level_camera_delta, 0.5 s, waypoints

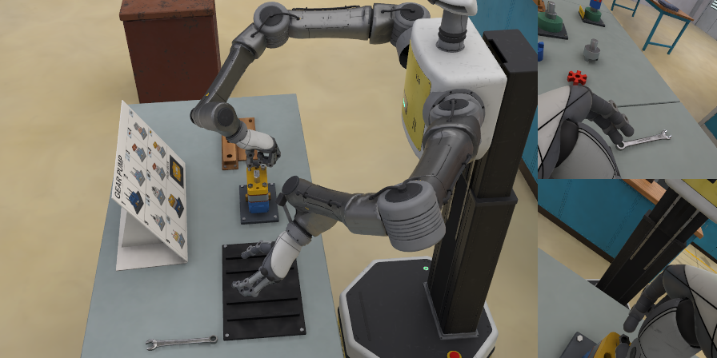R -55 1160 1367, 2 100 4, 100 -2 8, 6, tips 17 35 122, 19 66 123, 7 47 73, -11 44 65. L -98 1122 949, -78 59 23, 13 -21 97, 68, tips 12 -9 134, 26 -93 135, 7 -93 135, -11 -44 71. Base. Camera 1279, -2 66 75, 100 3 0

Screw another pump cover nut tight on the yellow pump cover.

R501503500501387501494t501506500i500494500m499500508r500499507 L500500500500500500501t500500500i500500500m500499500r500500499 B500500500
